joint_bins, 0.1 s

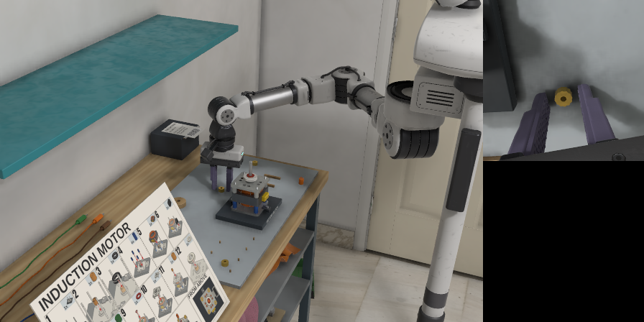R joints 59 88 -96 104 87 -84 -54, 731 -59 847, 0 1 -100, 99 16 0, 30. Torso joints 644. Base. Camera 102 1380 1733, 33 -83 -46, -93 -38 2

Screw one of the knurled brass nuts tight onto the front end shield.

128 128 128 128 128 128 128 70 128 128 128 128
